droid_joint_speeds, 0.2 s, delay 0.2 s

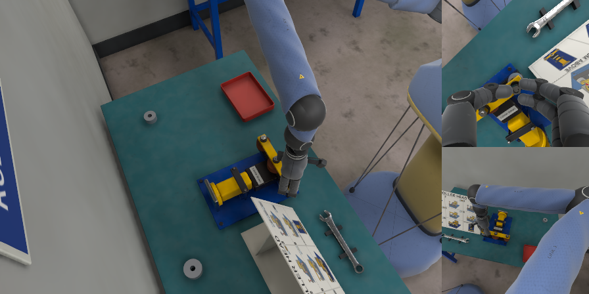R joints 105 28 -111 122 -71 4 131, 613 -65 121, 0 1 -100, 62 78 1, 9, tips 0 -17 158, 15 15 160, -15 16 160. Torso joints 751. Base. Camera 909 352 1182, -11 -50 -86, -93 35 -8

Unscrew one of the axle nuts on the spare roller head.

[0.02, -0.03, -0.02, -0.02, -0.01, 0.03, 0.02, 0.97, 0.000, -0.012, 0.000, 0.000, -0.010, 0.000, 0.000, -0.013, 0.000, 0.000, 0.000, 0.000, 0.00]
